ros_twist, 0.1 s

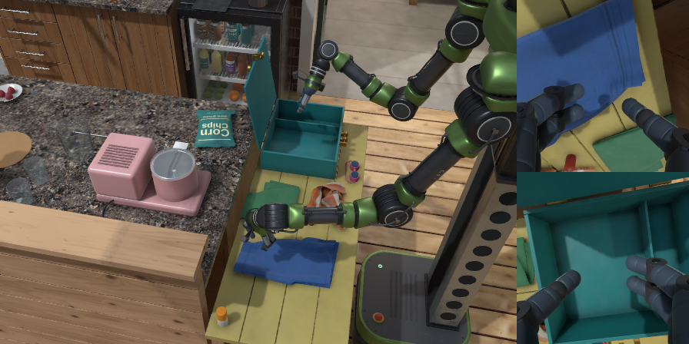R 587 -284 233, 31 0 -95, -8 -100 -2, 45, tips 0 -31 146, 12 31 147, -12 31 147. L 645 292 100, 2 -14 -99, 87 -49 8, 38, tips 0 28 145, 12 -27 146, -12 -27 146. Base. Camera 439 1291 1472, 14 -68 -72, -98 -20 -1

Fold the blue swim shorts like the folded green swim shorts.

right_twist: {linear: {x: 0.000, y: 0.000, z: 0.000}, angular: {x: 0.00, y: 0.00, z: 0.00}}
right_gripper: {position: 0.045}
right_thumb: {thumb_x: 0.000, thumb_y: 0.000, thumb_z: 0.000}
right_index: {index_x: 0.000, index_y: 0.000, index_z: 0.000}
right_middle: {middle_x: 0.000, middle_y: 0.000, middle_z: 0.000}
left_twist: {linear: {x: 0.075, y: 0.039, z: -0.054}, angular: {x: 0.17, y: 0.05, z: 0.61}}
left_gripper: {position: 0.038}
left_thumb: {thumb_x: 0.000, thumb_y: 0.000, thumb_z: 0.000}
left_index: {index_x: 0.000, index_y: 0.000, index_z: 0.000}
left_middle: {middle_x: 0.000, middle_y: 0.000, middle_z: 0.000}
cmd_vel: {linear: {x: 0.000, y: 0.000}, angular: {z: 0.00}}
